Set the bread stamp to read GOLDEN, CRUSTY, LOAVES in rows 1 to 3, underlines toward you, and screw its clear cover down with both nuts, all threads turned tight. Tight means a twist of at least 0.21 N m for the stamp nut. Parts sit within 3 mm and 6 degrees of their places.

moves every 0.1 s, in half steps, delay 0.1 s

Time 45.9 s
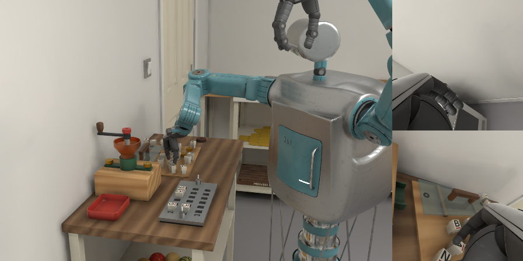C518 R479639600500600500446500584018t515524625i516570626m506543574e506575648 L551517445500600500588500547045t515483624i521423625m504423625e613527445

R498520500500502500500
R498528500
R498530500
R500524500t500506500i499495500
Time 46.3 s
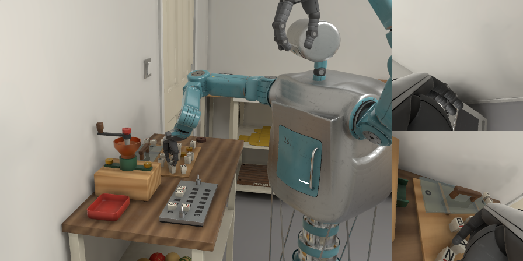C518 R479643600500600500447500585018t515524625i516570626m506543574e506577647 L551517445500600500588500547045t515483624i521423625m504423625e613527445

R500516500
Rt500506500i500494500
R500502500t500505500i501494500
Rt501503499i501495499
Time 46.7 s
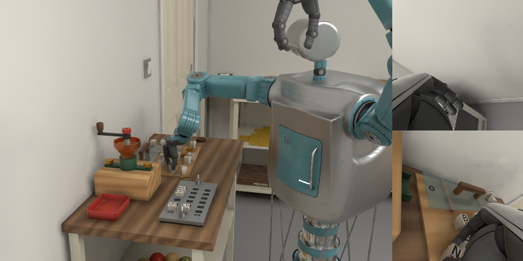C518 R479646600500600500447500585010t515529625i515565626m506543574e506578647 L551517445500600500588500547045t515483624i521423625m504423625e613527445

Rt501508497i501491497m500500498
Rt501513495i502487495m500500497
R500498500t501514496m500500497
R500480500i502487496m500500497
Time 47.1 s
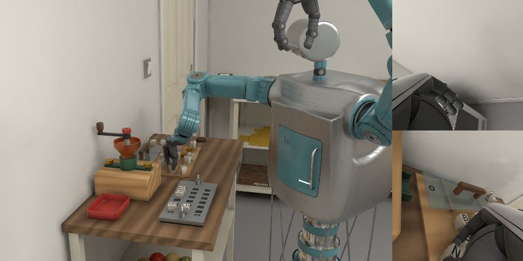C518 R479646600500600500447500584009t515530624i516564625m506544571e506578647 L551517445500600500588500547045t515483624i521423625m504423625e613527445

R500460498m500500497
R502444491500492500500m500500497
R508438480502480500500
R515450456500470500500m500500497e492478483
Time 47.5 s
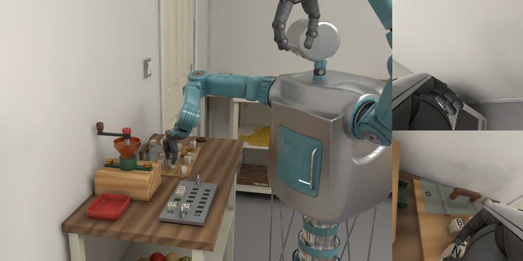C518 R479637599500600500443500582009t515530624i515564625m506544568e506574648 L551517445500600500588500547045t515483624i521423625m504423625e613527445

R521470434500464500500e481480467
R525486423500462500500m500500497e475486450
R525496421500462500500e475484448
R525500421500462498500e478476441
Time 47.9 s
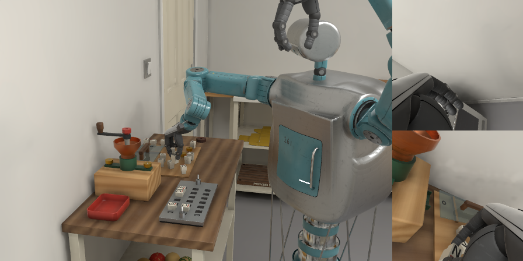C518 R484631586500600500424500565009t515530624i515564625m507544565e502570639 L551517445500600500588500547045t515483624i521423625m504423625e613527445

R527504423500462498500m500501498e480484441
R527508423500462500500e482494442
R523516426500462500500e484502444
R520528439498462500500
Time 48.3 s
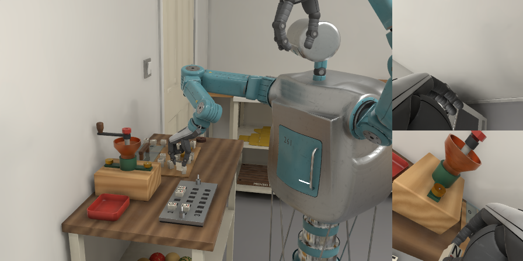C518 R489632569500600501409500541009t515530624i515564625m507545563e498568626 L551517445500600500588500547045t515483624i521423625m504423625e613527445

R514538458498464500500
R508542478500476500500
R503538493
R502524500
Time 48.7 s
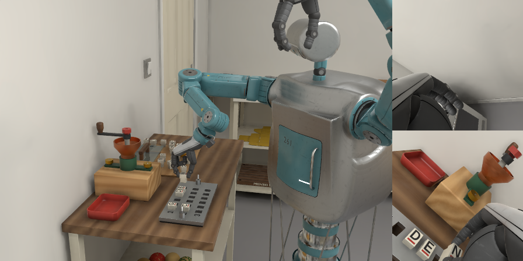C518 R492640561500600501402500521010t515530624i515564625m507545563e497573623 L551517446500600500588500547045t515483624i521423625m504423625e613527445

R500508500498500498500
hold
hold
hold
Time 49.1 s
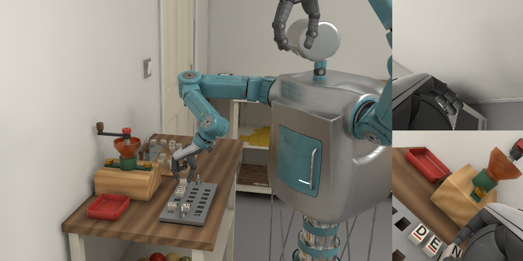C518 R492642561500600500402500521010t515530624i515564625m507545563e497573623 L551517446500600500588500547045t515483624i521423625m504423625e613527445

R500504500500500502500
R500508500
R500512500
R500514500
